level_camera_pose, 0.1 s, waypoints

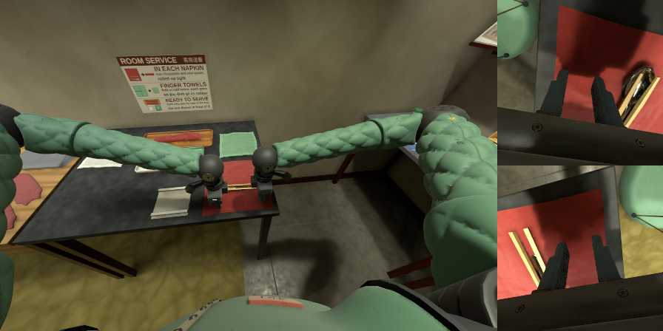R 57 581 388, 0 100 0, 12 0 -99, 30. L -119 599 366, 1 100 1, -12 -1 99, 30. Base. Head -7 46. Camera 1435, 1 72 69, 100 -1 0
R514645347500600500512500401030 L470650342501600501488499599030 B500500500 E500500

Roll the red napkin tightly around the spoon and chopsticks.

R512647346500600500512500401030 L470650341500600501489499599030
